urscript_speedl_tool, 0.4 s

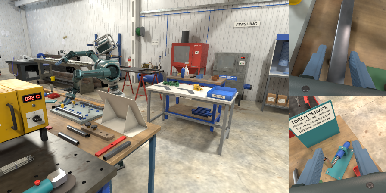R -978 223 1981, -68 52 -52, -61 0 79, 49. L -819 599 1735, -41 69 -60, -83 -1 56, 40. Base. Camera 619, 1 28 96, 100 -2 0

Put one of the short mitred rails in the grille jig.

speedl(in_tool([0.000, 0.000, 0.000, 0.00, 0.00, 0.00]), a=5) # right
rq_move(142) # right
speedl(in_tool([0.000, 0.000, 0.000, 0.00, 0.00, 0.00]), a=5) # left
rq_move(251) # left
set_base([0.000, 0.000, 0.000])
